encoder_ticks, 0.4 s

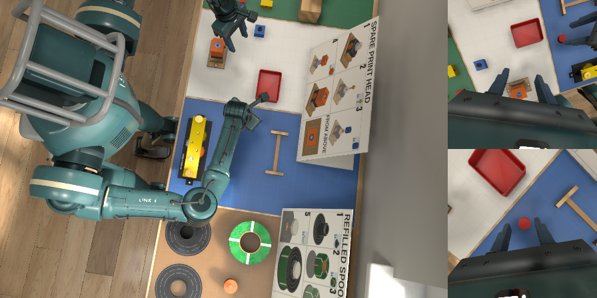R joints 81 -1 -103 80 73 -58 -148, 448 140 60, 19 28 -94, 83 -56 0, 48. L joints 75 92 -78 129 -95 67 9, 376 341 176, 31 -16 -94, -49 -87 -1, 54. Torso joints 371. Base. Camera 424 -274 1368, -3 22 -98, 99 16 1
2973,2036,872,2962,2879,1382,360,48,2897,3090,1164,3511,968,2814,2147,54,371,0,0,2048

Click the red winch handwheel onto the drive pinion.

2962,2034,865,2954,2866,1393,362,48,2897,3090,1164,3511,968,2814,2147,54,371,0,0,2048
